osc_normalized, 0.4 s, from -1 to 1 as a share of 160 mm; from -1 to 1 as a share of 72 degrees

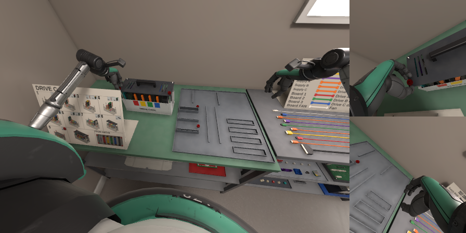R 609 -274 236, 0 -1 -100, 96 27 -1, 28, tips 15 25 124, 24 68 125, 7 68 126, -10 40 66, -21 39 60. L 515 475 185, 0 1 -100, -92 -40 0, 24, tips 15 -27 125, 24 -66 126, 7 -66 126, -10 -40 64, -22 -40 57. Base. Head 17 49. Camera 85 22 571, 61 19 -77, 28 -96 -1

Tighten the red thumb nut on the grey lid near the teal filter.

[0.000, 0.000, 0.000, 0.000, 0.000, 0.000, 0.42, 0.000, 0.000, 0.000, 0.000, 0.000, 0.000, 0.000, 0.000, 0.000, 0.000, 0.000, 0.000, 0.000, 0.000, 0.000, -0.008, 0.013, -0.011, -0.003, -0.009, 0.694, 1.00, 0.000, -0.035, 0.000, 0.000, 0.051, -0.002, 0.000, 0.050, -0.002, 0.000, 0.000, 0.000, 0.000, 0.000, 0.000, 0.000, 0.000, 0.000, 0.000, 0.000]
